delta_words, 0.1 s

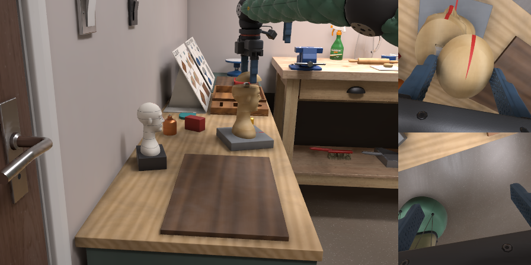R 337 112 1546, 0 100 0, 15 0 99, 110. L 162 214 1259, 2 100 0, 24 0 -97, 68. Camera 1207, 0 30 95, 100 -1 0

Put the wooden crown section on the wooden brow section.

R right 0 tipaway 0 L left 3 down 6 away 27 tipaway 0 close 7
